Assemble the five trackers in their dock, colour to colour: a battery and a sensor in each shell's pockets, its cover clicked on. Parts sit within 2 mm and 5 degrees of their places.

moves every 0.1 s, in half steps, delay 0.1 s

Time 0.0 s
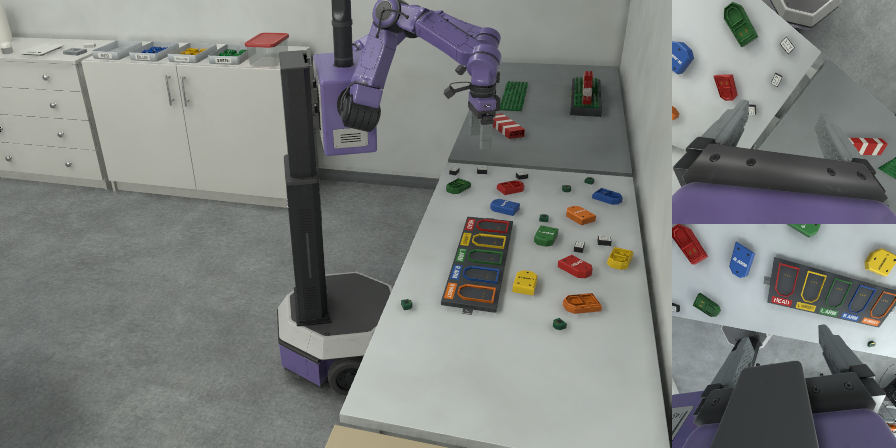C529 R590682684500600500509500400094e535606745 L613695788500600500491500600094e562636854

hold
B495500494
B483500480
R496498498 L496498498 B468501461
R487496495 B457502446
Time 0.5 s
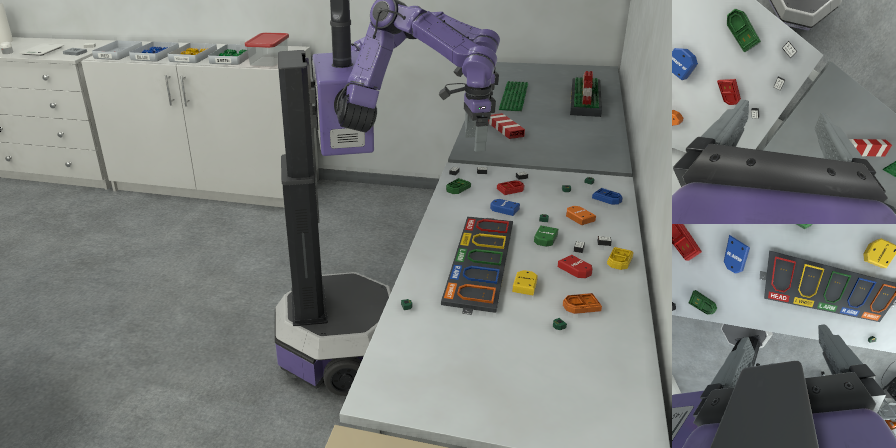C529 R583682681499600500506500400094e532606743 L610696783499600500494500600094e561636852

L487492492 B451503440
R490498498 B453503443
B461502454
B475501472
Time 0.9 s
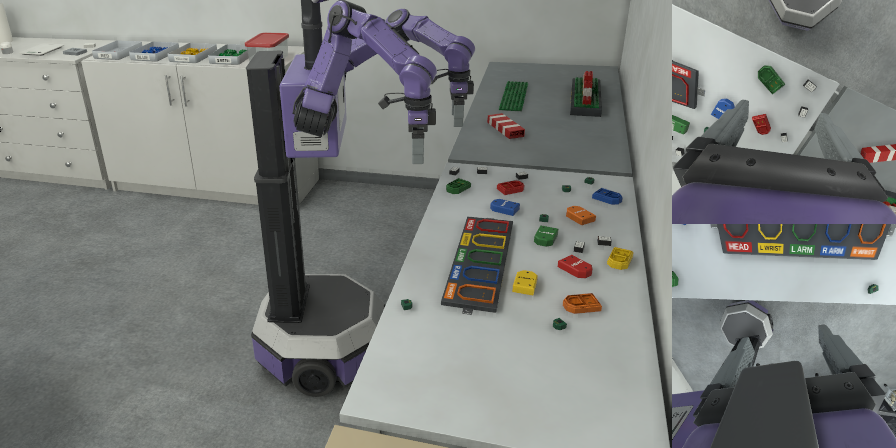C529 R541681665501600500488500401094e504606736 L585695761500600500512500599094e551636838

R513502504 B490500490
R513502504 L510506504 B500500494
B502500486
L501502501 B501500473
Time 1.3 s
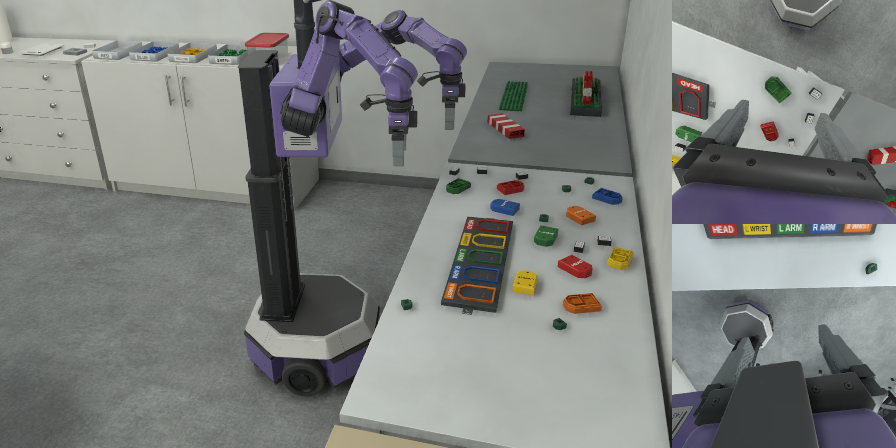C529 R533682663500600500484500401094e495606735 L582696756500600500516500599094e549636833

R493500496 L493496496 B500500462
B500500453
R497500498 B500500445
B500500438
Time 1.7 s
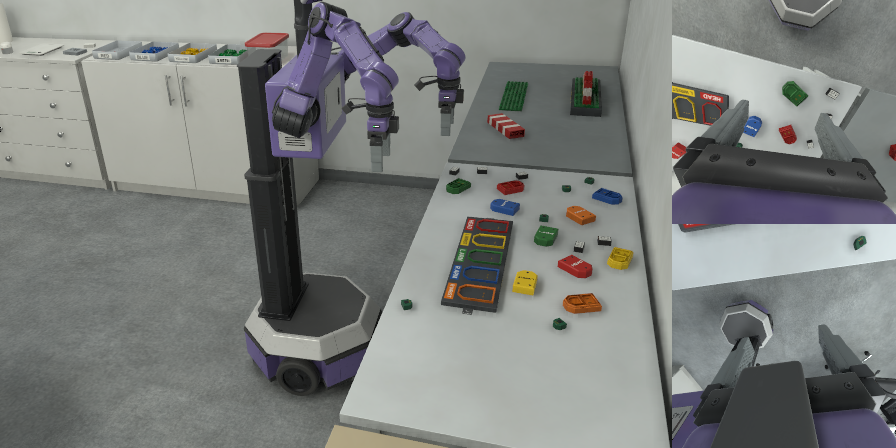C529 R518681655500600500473500404094e490606731 L576695743500600500527500596094e552636825

R500500500 B500500432
B500500427
B500500423
B500500420
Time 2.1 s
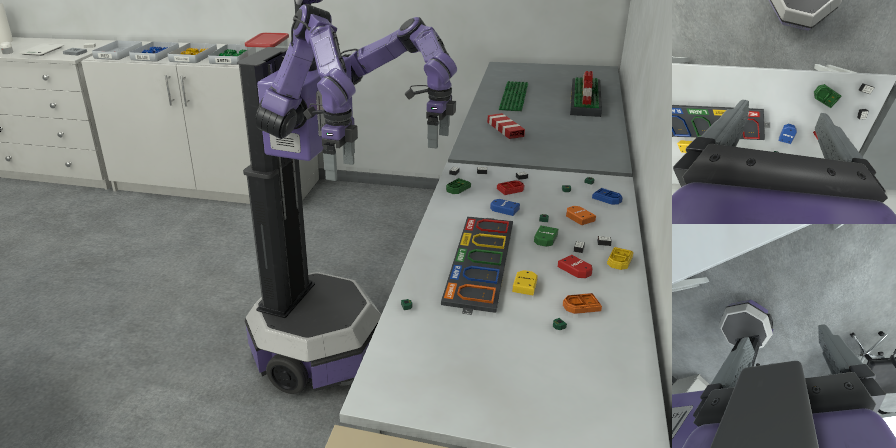C529 R489682645500600500454500411094e478606726 L565695719500600500546500589094e558636806

L498500499 B500500419
B500500418
B500500419
B500500421
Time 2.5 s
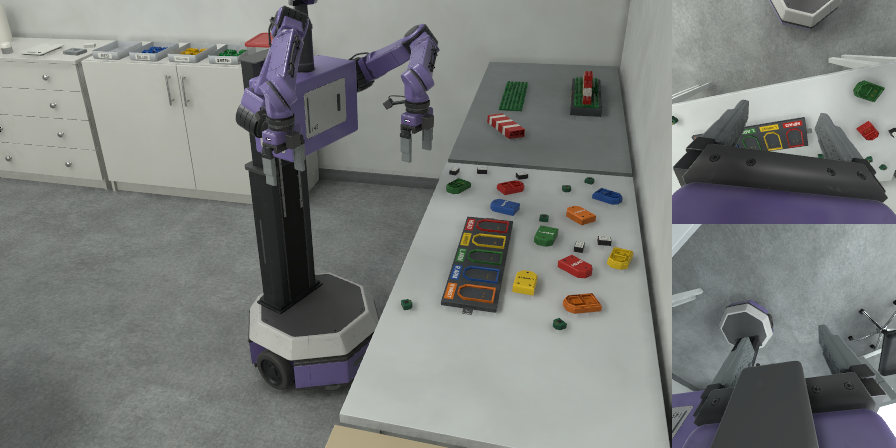C529 R454682642500600500434500425094e463606723 L546695696500600500566500575094e559636782

B500500425
B500500430
L502500502 B500500436
B500500443
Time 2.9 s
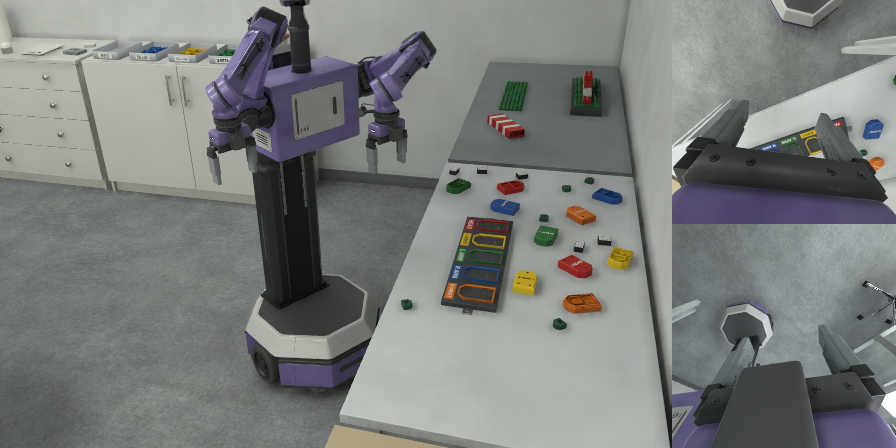C529 R423682647500600500419500441094e449606724 L523695679500600500581500559094e556636759

B500500451
B500500460
R502498500 B500500469
L504500501 B500500479
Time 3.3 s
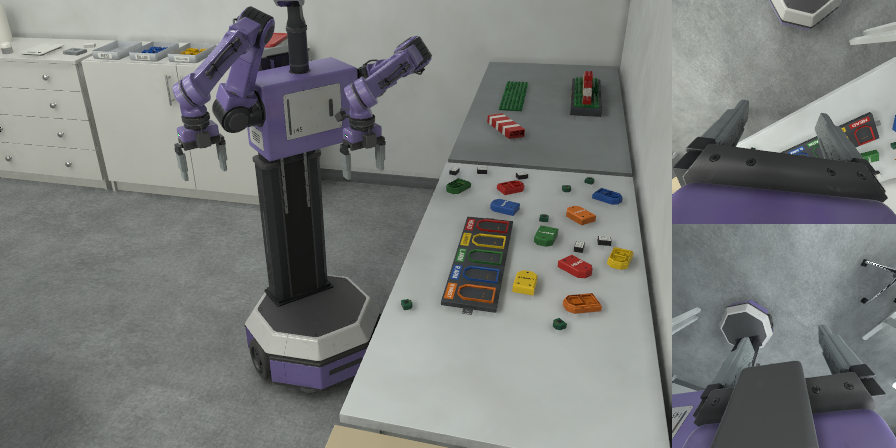C529 R404682653500600500412500453094e439606726 L508695671500600500588500547094e550636745

R504500499 B500500490
R504500499 L504500501
hold
hold
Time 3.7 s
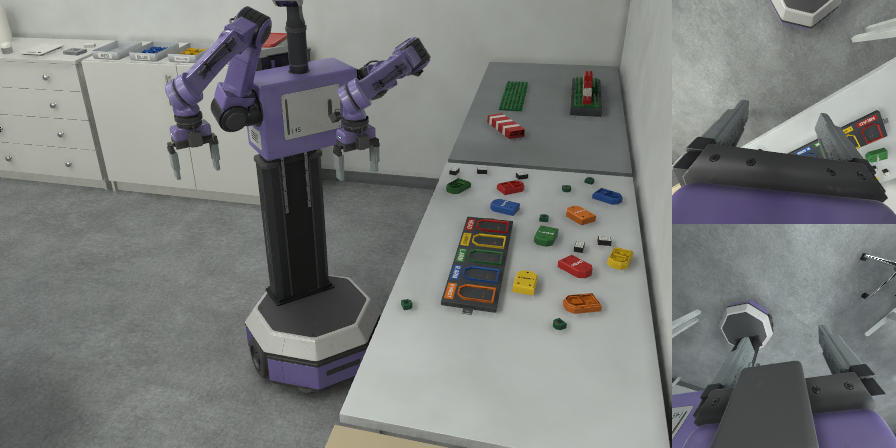C529 R401682654500600500410500455094e437606727 L505695670500600500590500544094e549636742

hold
hold
E502500
E516499
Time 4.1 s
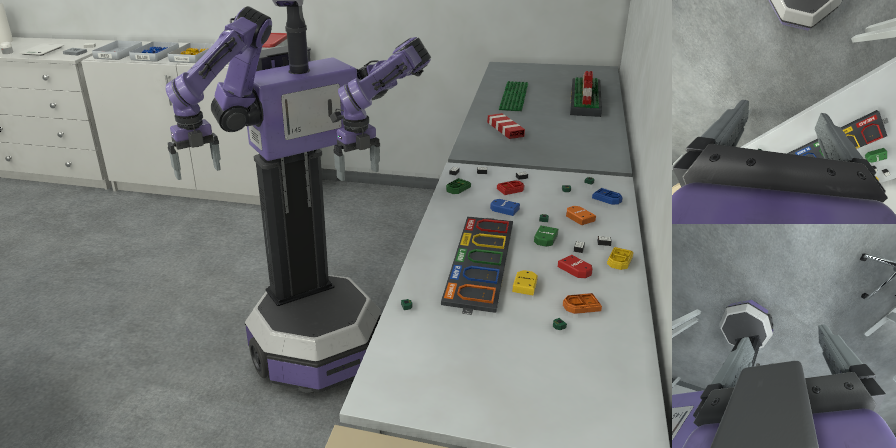C529 R401682654500600500411500455094e437606727 L505695670500600500590500545094e549636742

E541497
E573494
E604491
E630489
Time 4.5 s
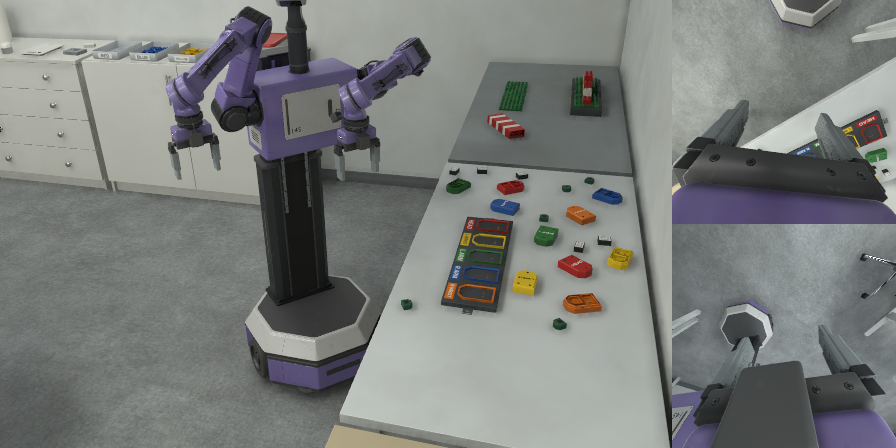C529 R401682654500600500411500455094e437606727 L505695670500600500590500545094e549636742

E648488
E658487
E658487
E650488
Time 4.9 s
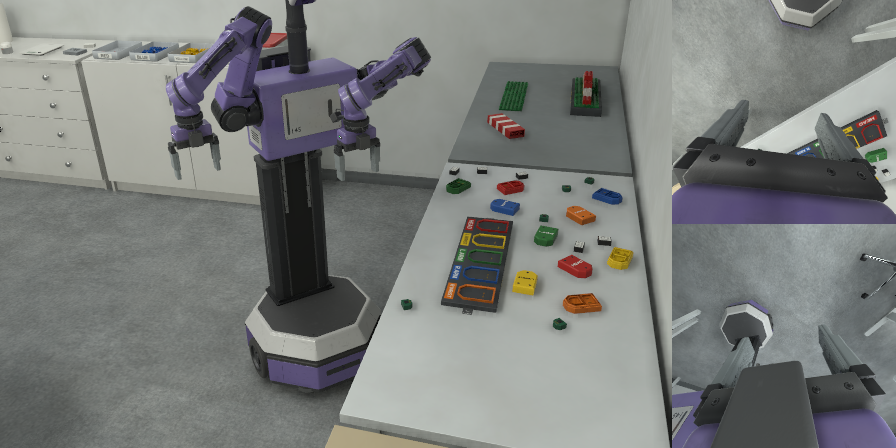C529 R401682654500600500411500455094e437606727 L505695670500600500590500545094e549636742

E632490
E606492
E574494
hold
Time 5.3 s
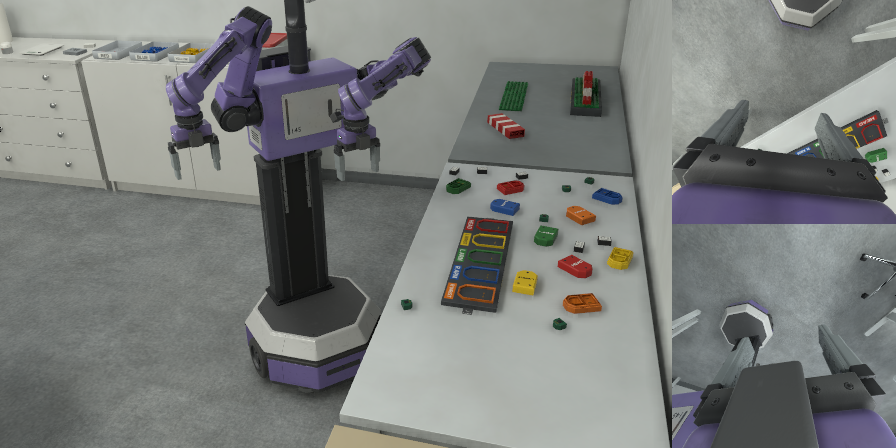C529 R401682654500600500411500455094e437606727 L505695670500600500590500545094e549636742

hold
hold
hold
hold
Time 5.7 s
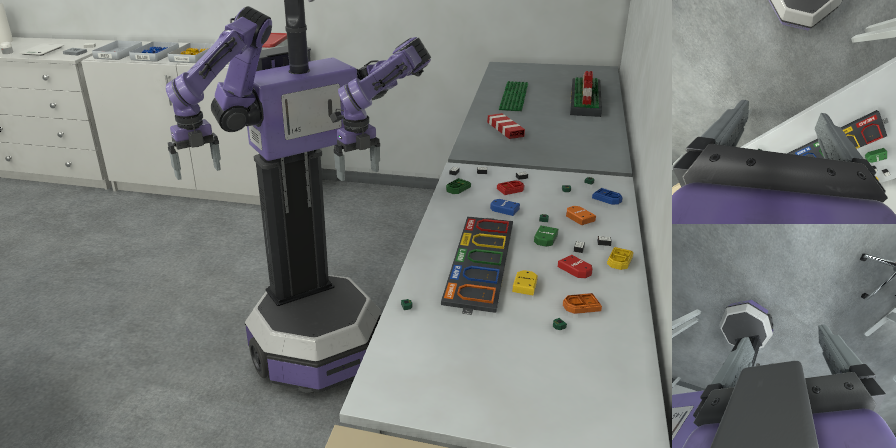C529 R401682654500600500411500455094e437606727 L505695670500600500590500545094e549636742

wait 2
L502500499
L508500499500498500500
L525500498499494503500
L547500495497488505500
L574502494496480508500e554520518
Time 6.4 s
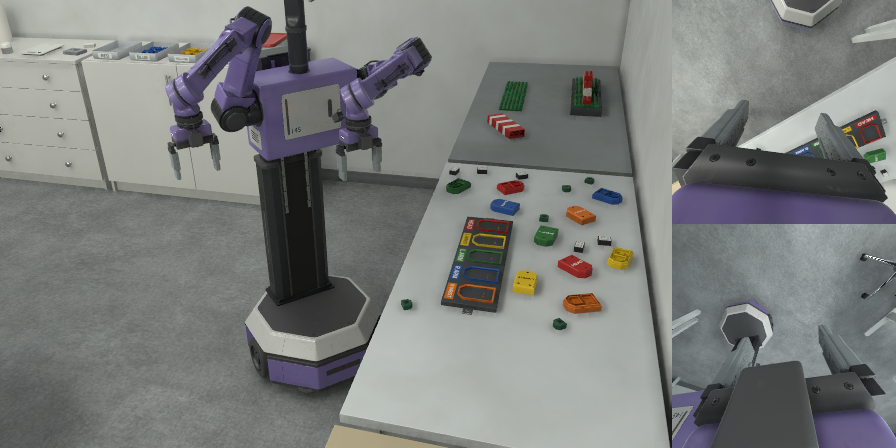C529 R400682654500600500411500455094e437606727 L508695670499600500589501546094e550636742

L601506493497474509500e570530525
L628512497497466509500e584538535
L653520503497460509500e592542549
L672530516497454511500e599550564
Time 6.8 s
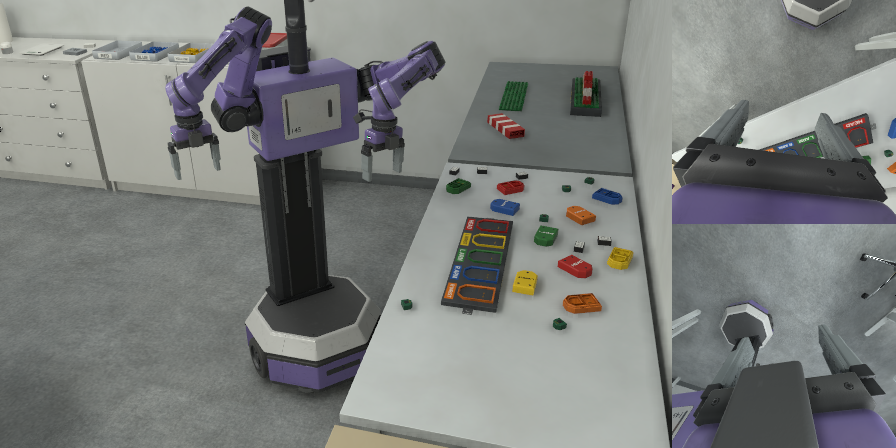C529 R401682654500600500411500455094e437606727 L525697669494600497580506560094e560640746

L692542531497450511500e602556578
L704552549499446509500e601564593
L713562570500442506500e594568605
L717572592502438506500e586572617
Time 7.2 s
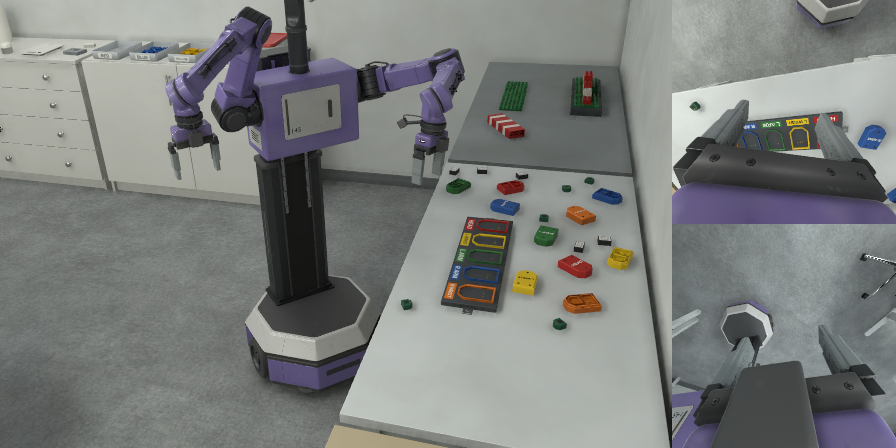C529 R401682654500600500411500455094e437606727 L557704674489599493559512580094e578649758

L713580614503436503500e573568629
L705582634506436500500e557562633
L691582653508436497500e543560640
L674578665509438497500e528552634
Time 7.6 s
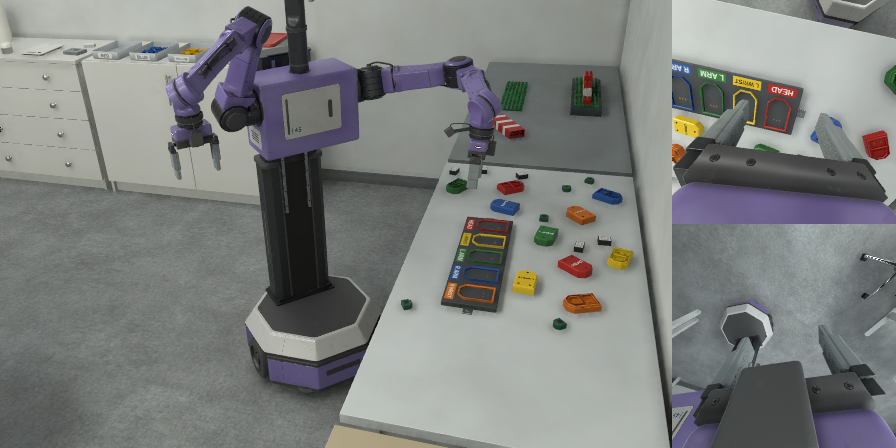C529 R401681654500600500411500455094e437606727 L593717693490599491525511596094e591661779

L655574672511442494500e514542635
L633566669511446494500e503534621
L609556662512452492500e497528611
L588544648512458492500
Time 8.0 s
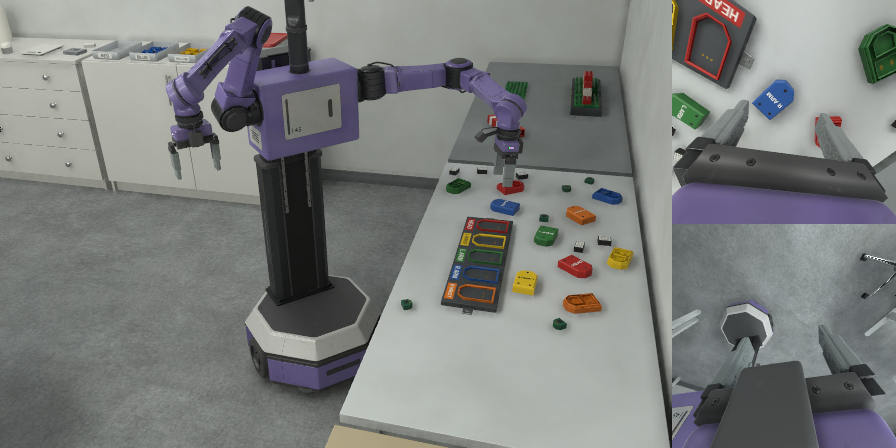C529 R401681654500600500411500455094e437606727 L619729722495600494492506599094e594669802

L568534627511466494500
L548524600509474495500
L532516570507482496500
L517508539
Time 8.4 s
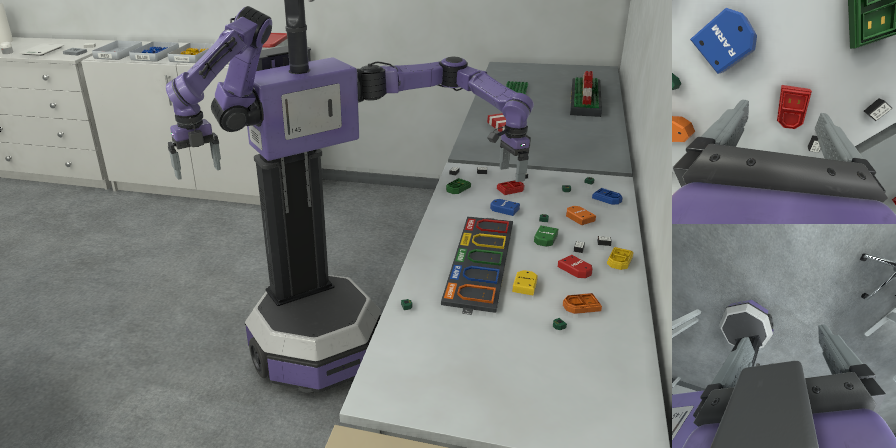C529 R401681654500600500411500455094e437606727 L630735742499600499473501596094e592671816

L508504516
hold
hold
hold
L500498500500500500472
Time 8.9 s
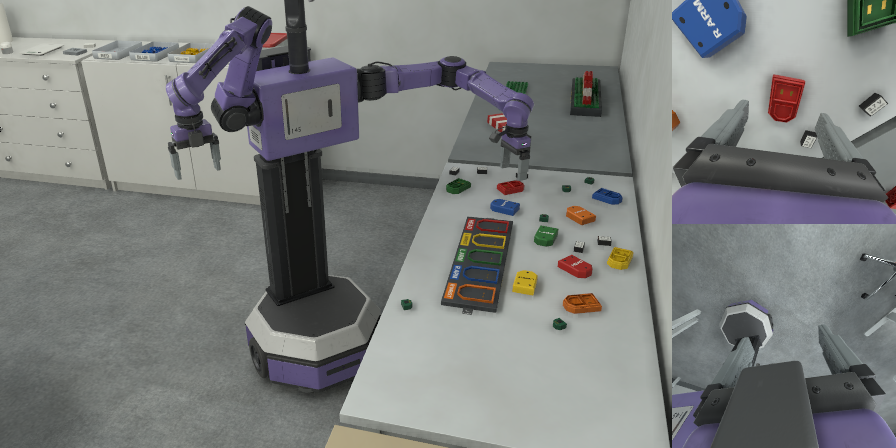C529 R401682654500600500411500455094e437606727 L632736746500600500470500595094e592672819

hold
hold
hold
hold
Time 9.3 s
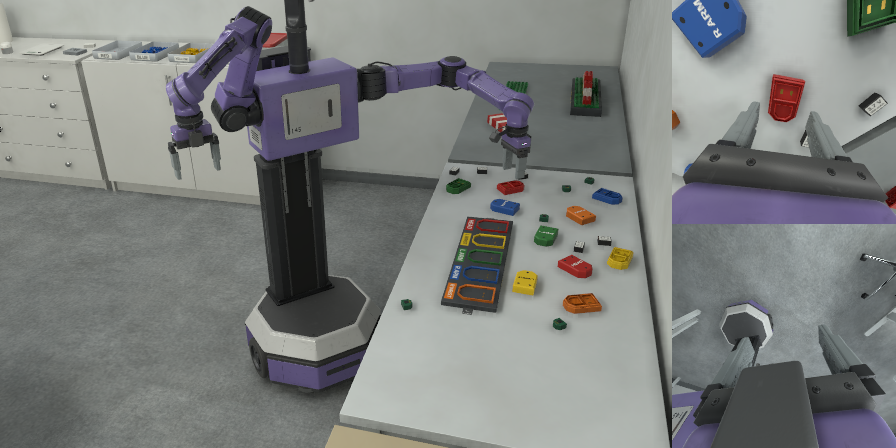C529 R401681654500600500411500455094e437606727 L632736746500600500470500595066e592672819

hold
L498528501
L498554501
L496570501
L498566501
L500548500
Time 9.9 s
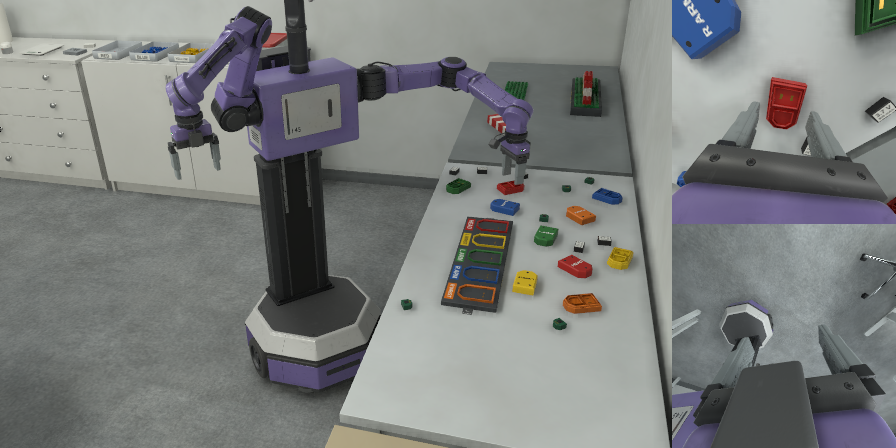C529 R401681654500600500411500455094e437606727 L631742746500600500470500595066e592672818

L500526500500500500460
L500510500500500500460
L500502500500500500460
L500502500500500500490
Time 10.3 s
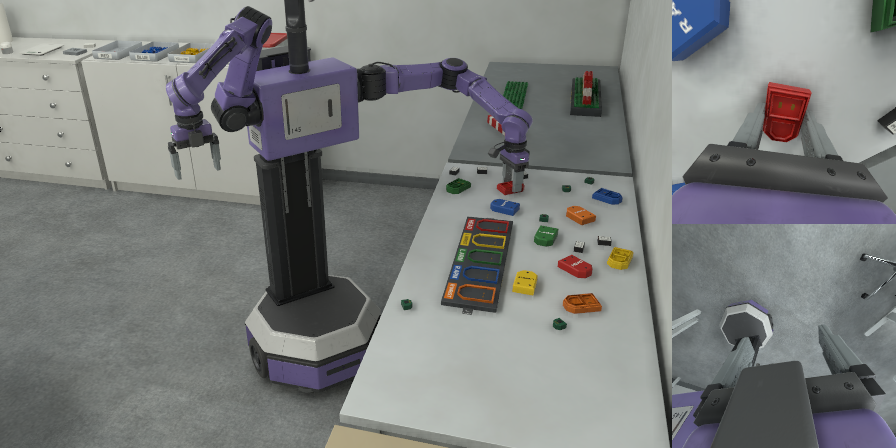C529 R401681654500600500411500455094e437606727 L631748746500600500470500595051e592673817

L500498500500500500490
L500480500500498500490
L499458498
L494446487498486501500
L487448473500470500500
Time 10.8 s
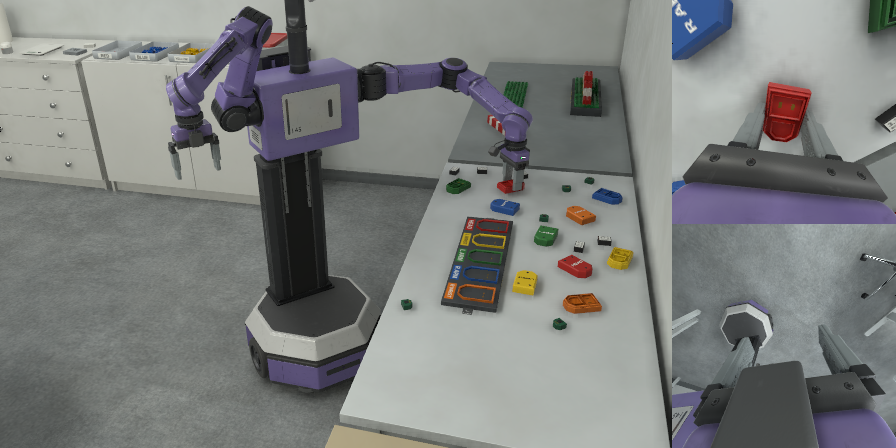C529 R401682654500600500411500455094e437606727 L631746746500600500469500595051e592673818

L476464447500442500500
L464480424500416500500
Re500500500 L455492403500394500500e513504432
L452496394500384500500
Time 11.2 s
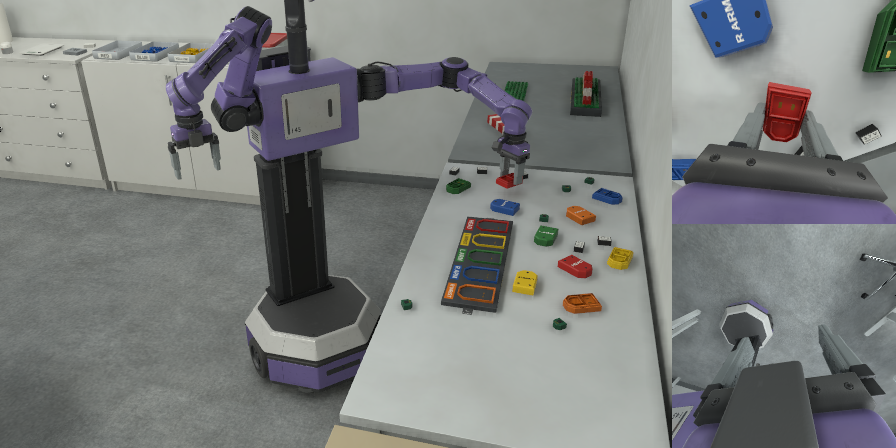C529 R401681654500600500411500455094e437606727 L628739739500600500444500583051e593672814

L449500391500378500500
L448500389498378501500
L448500389497376499500
L450500390497376499500
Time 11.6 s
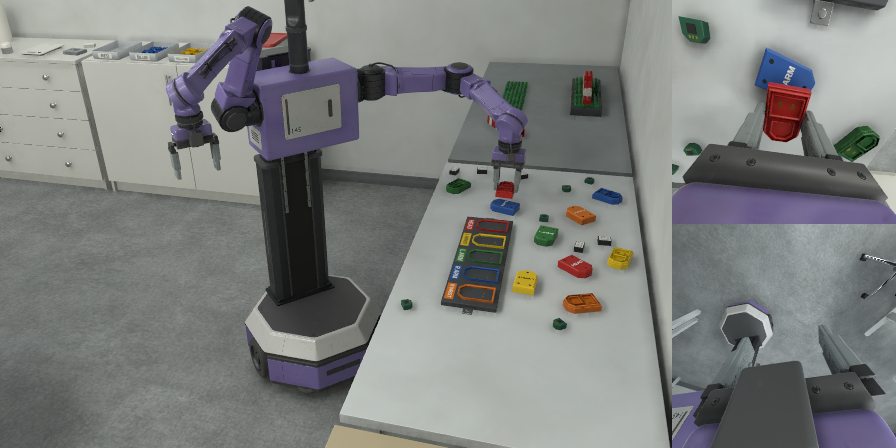C529 R401681654500600500411500455094e437606727 L620739721500600500404499528051e594673800

L450500390500376500500
L449500391500376500500e480518403
L448500389500376500500e473522399
L449498391499380498500
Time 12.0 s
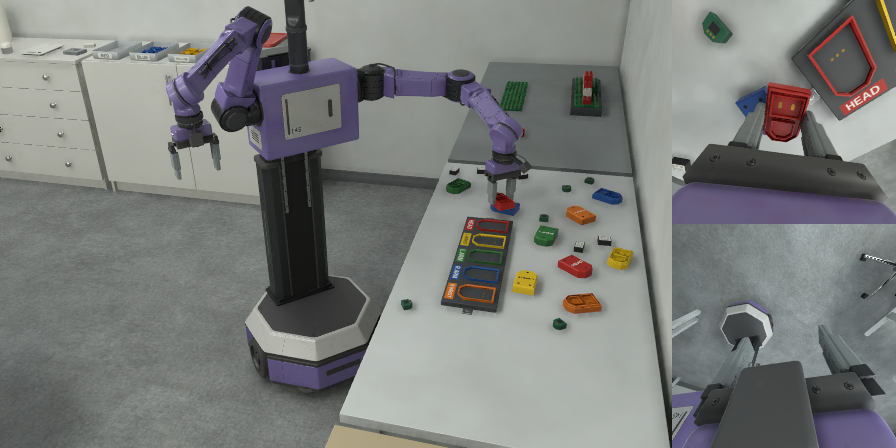C529 R401681654500600500411500455094e437606727 L610739700500600500413500450051e592675779

L454500401499390498500
L460502419499408498500
L473508446498436501500
L485512469498462501500
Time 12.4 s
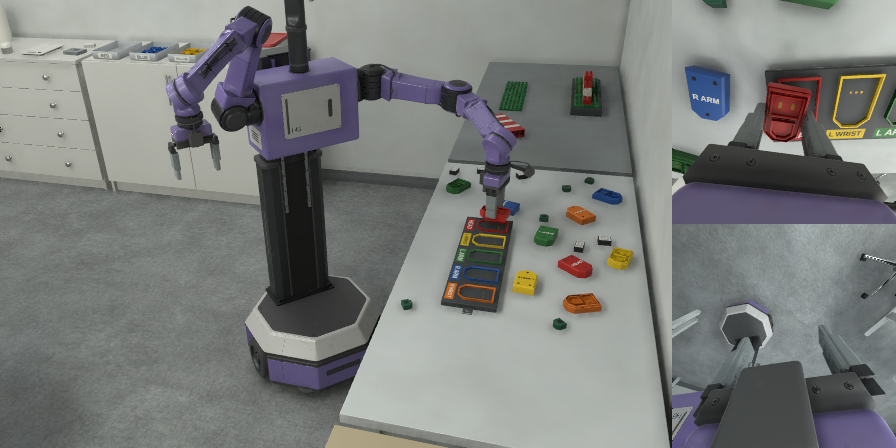C529 R401682654500600500411500455094e437605727 L603739683500600500458500409051e586677765

L494516487
L499514496
hold
hold
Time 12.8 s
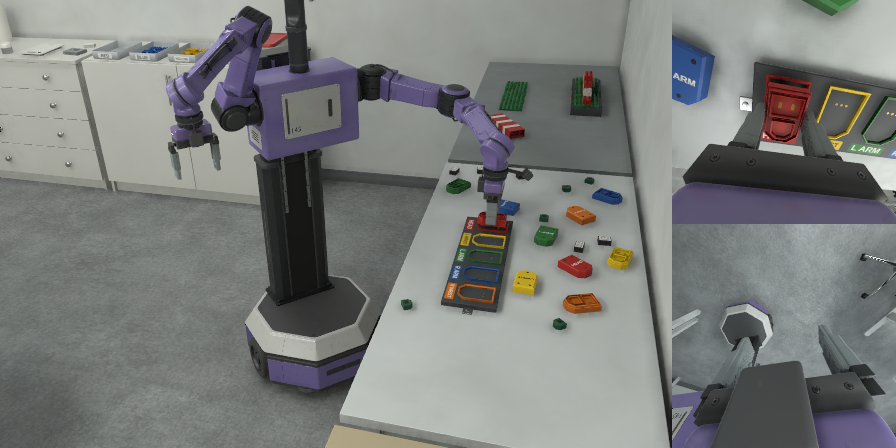C529 R401681654500600500411500455094e437605727 L601741681500600500469500405051e585679763

hold
L503504501
L504510501
L504516501
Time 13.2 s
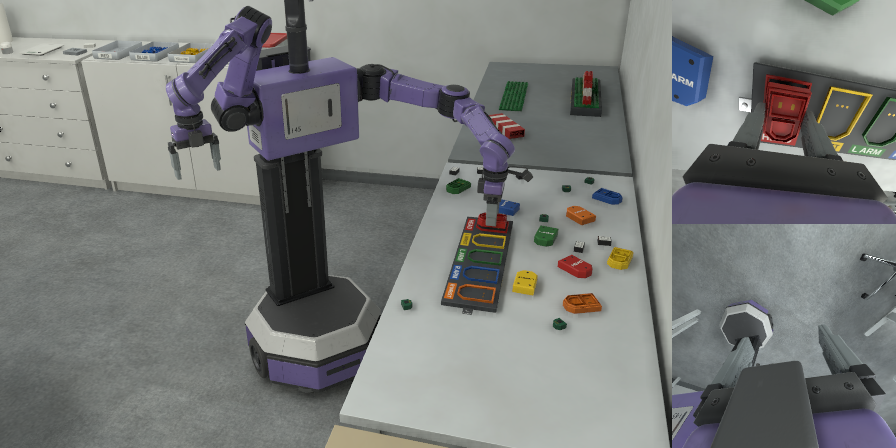C529 R401682654500600500411500455094e437605727 L602742681500600500469500405051e585679763

L502516499
L500514500
L500508500500500500510
L500504500
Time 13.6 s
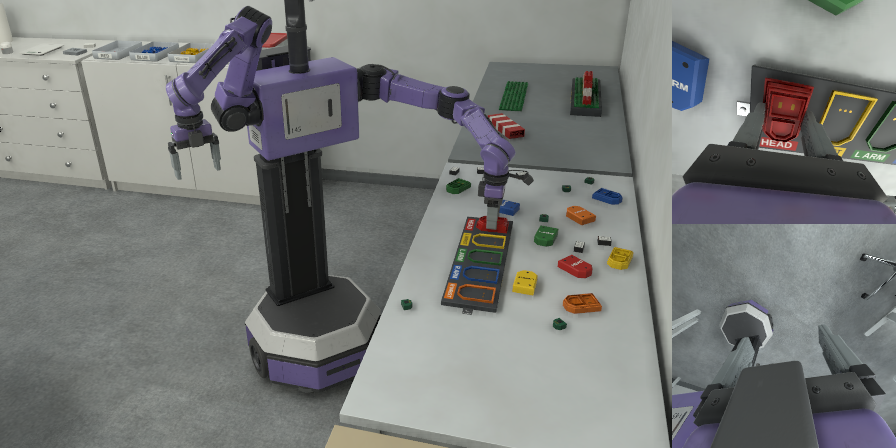C529 R401682654500600500411500455094e437605727 L602745681500600500468500405056e584680763

L500498500
L500482500
L501464502
L503458508499502498500
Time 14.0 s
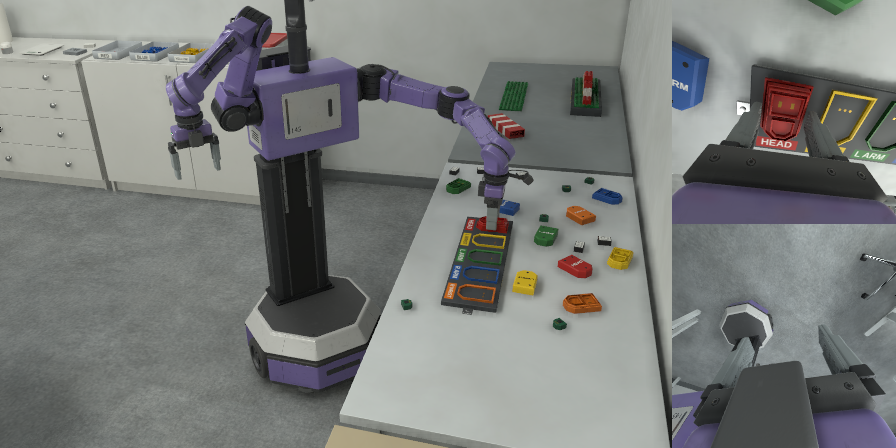C529 R401682654500600500411500455094e437605727 L602743681500600500469500405061e584679763

L508462518499506498487
L526476552502518499500
L546488592502532499500
L570496639501548502500
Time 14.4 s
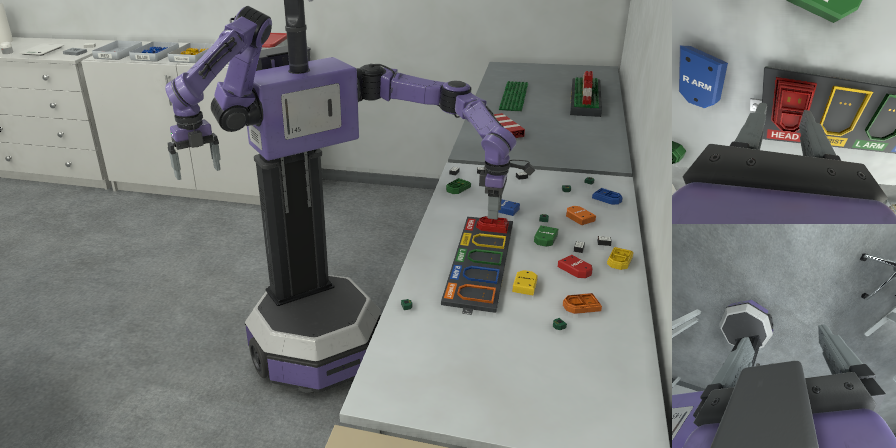C529 R401682654500600500411500455094e437605727 L606738688501600500460500408048e588676770

L585498672501558502500
L594500692501564502500
L595500700500566500500
L595500700500568500500
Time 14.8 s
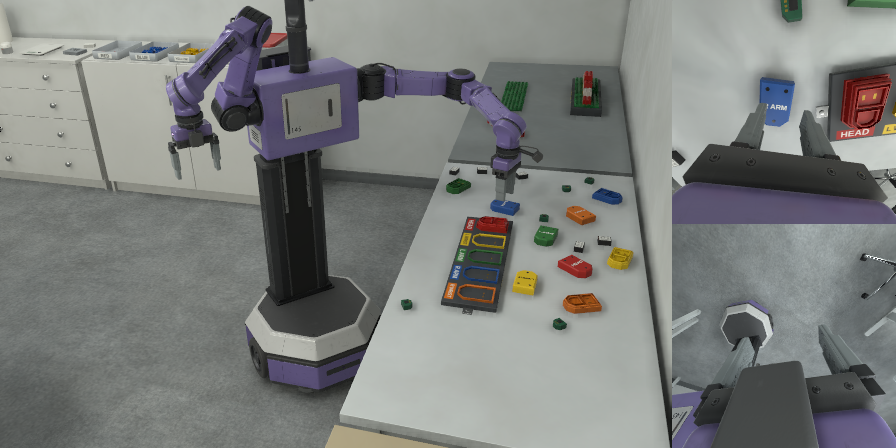C529 R401681654500600500411500455094e437605727 L619737714500600500435500424048e594674790

L595500700500568500500
L596504698503568501500
L594510692503566501500
L580520663503556501500
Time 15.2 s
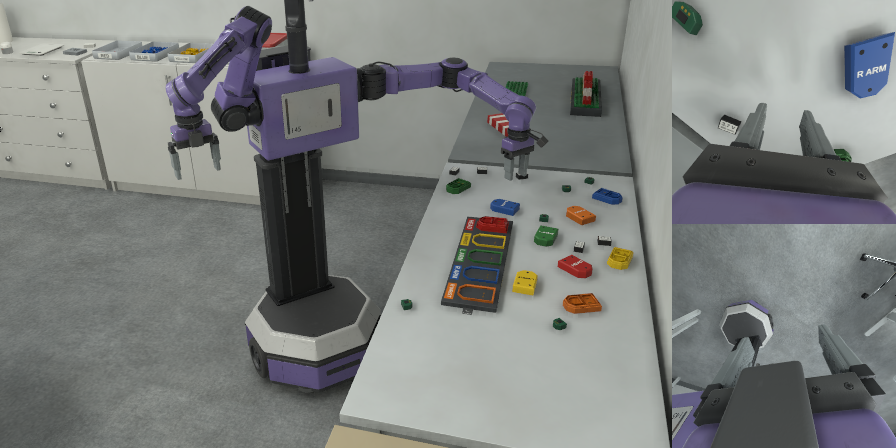C529 R401681654500600500411500455094e437605727 L635738747500600499411500455048e592672816

L562526629502544499500
L537526580500528500500
L518522542
L507514515
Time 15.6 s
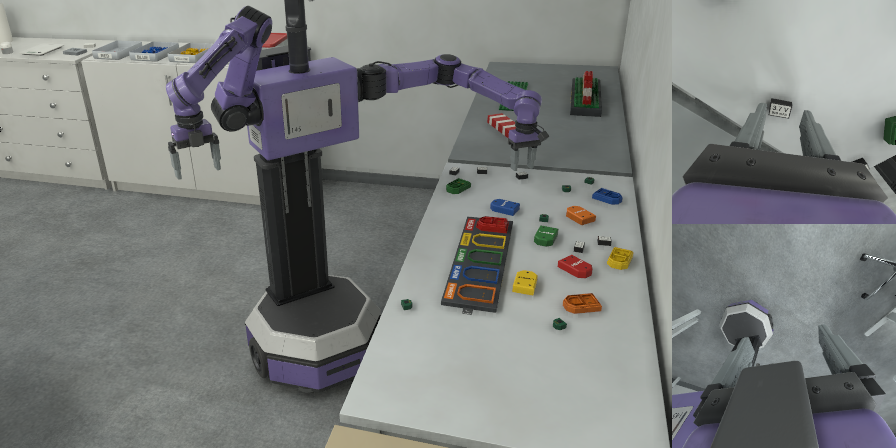C529 R401681654500600500411500455094e437605727 L645742767500600499402499478048e588672828

hold
hold
hold
L499518498
L499536498
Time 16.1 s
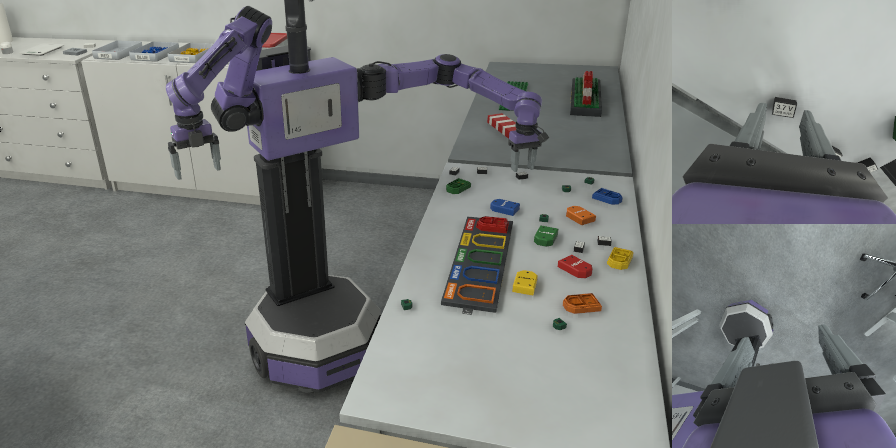C529 R401681654500600500411500455094e437605727 L645743768500600499402499479048e588672828

L499536498
L502524499500500500460
L502510499502500499460
L500502500499500498463
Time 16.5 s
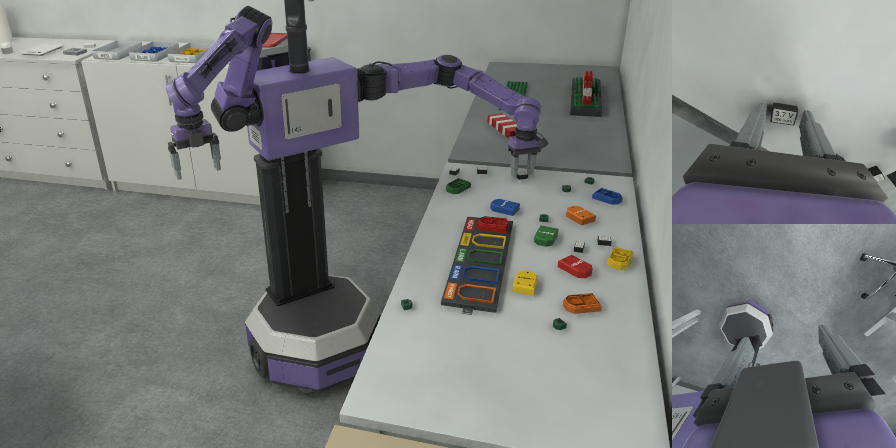C529 R401681654500600500411500455094e437605727 L645748768499600500402499479037e589673827

hold
L500498500500500500500
L500474500
L499446496
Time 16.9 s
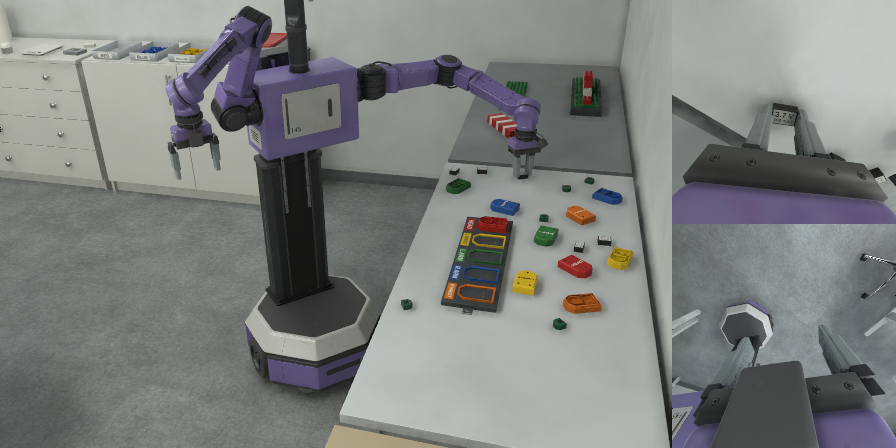C529 R401682654500600500411500455094e437605727 L645748768500600500402500479033e589673827

L491430480500494500500
L480432458500486500500
L461448416500472500500
L446466377500458500500
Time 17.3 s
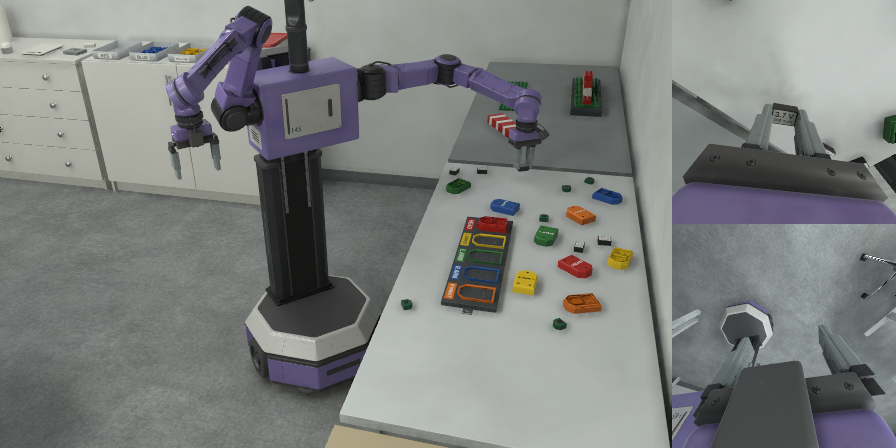C529 R401681654500600500411500455094e437605727 L644739765500600500403500476033e589672828

L433482345500448500500e528504413
Re499506503 L426492331500444500500e528508394
L422496326500442500500e521510379
L420500324500442500500e514510371
